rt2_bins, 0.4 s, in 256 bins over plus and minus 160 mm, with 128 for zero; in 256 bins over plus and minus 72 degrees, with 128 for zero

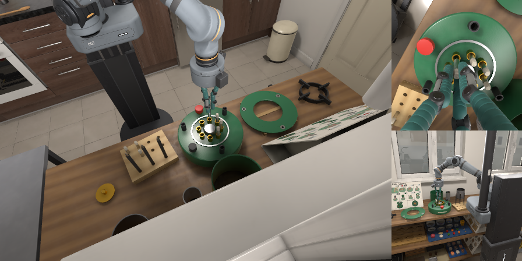R 574 305 158, 0 0 -100, 20 98 0, 11. Base. Camera 1011 122 687, -56 15 -82, 38 92 -9

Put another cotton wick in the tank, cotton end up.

0 128 127 122 128 128 128 239 128 128 128
